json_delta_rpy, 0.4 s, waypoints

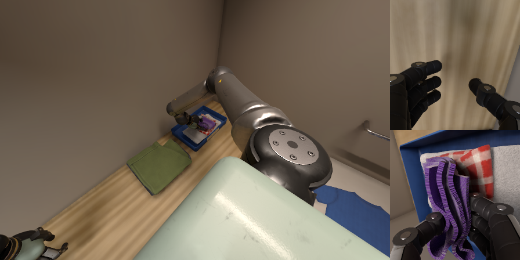R 512 -567 838, 1 -70 -71, 0 71 -70, 8, tips 0 -14 146, 23 8 147, 0 12 147, -23 8 147. L 469 263 903, 14 0 -99, 99 -1 14, 36, tips 0 28 145, 23 -26 147, 0 -26 146, -23 -26 147. Base. Head -48 48. Camera 108 -59 1495, 44 -50 -75, -74 -67 0

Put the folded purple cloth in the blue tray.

{"right": {"position": {"x": -0.3, "y": 6.2, "z": -8.5}, "rotation": {"roll": -0.7, "pitch": 0.2, "yaw": -0.6}, "grip": 0.00, "thumb": {"thumb_x": 0.0, "thumb_y": 6.2, "thumb_z": -1.4}, "index": {"index_x": 0.0, "index_y": -1.1, "index_z": 0.1}, "middle": {"middle_x": 0.0, "middle_y": -9.7, "middle_z": -3.7}, "ring": {"ring_x": 0.0, "ring_y": -0.7, "ring_z": -0.8}}, "left": {"position": {"x": 0.1, "y": 0.1, "z": 0.0}, "thumb": {"thumb_x": 0.0, "thumb_y": -0.3, "thumb_z": -0.1}, "index": {"index_x": 0.0, "index_y": -0.2, "index_z": 0.0}, "middle": {"middle_x": 0.0, "middle_y": -0.8, "middle_z": 0.0}, "ring": {"ring_x": 0.0, "ring_y": -0.1, "ring_z": -0.1}}, "head": {"pan": 0.1, "tilt": 0.0}}
